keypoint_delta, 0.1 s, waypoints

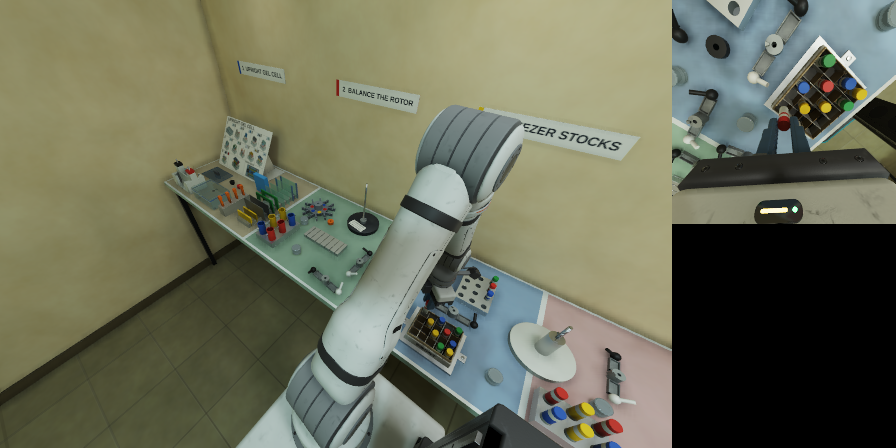R 285 691 410, 0 100 0, 11 0 -99, 17. Base. Camera 1581, 0 67 74, 100 0 0

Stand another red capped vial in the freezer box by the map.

R502516499499500497498500507 B500500500
